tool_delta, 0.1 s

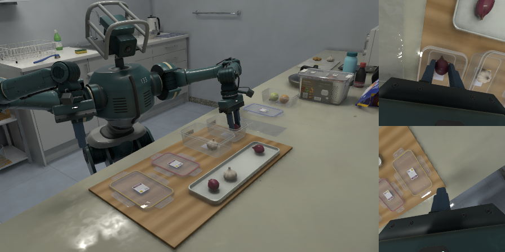R -327 397 793, 14 95 -27, -88 0 -47, 0. L 167 511 1130, 15 98 -14, -67 0 -75, 32. Base. Camera 569, -1 41 91, 100 4 0

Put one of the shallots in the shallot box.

R500500500 L495499520500500500497 B500500500
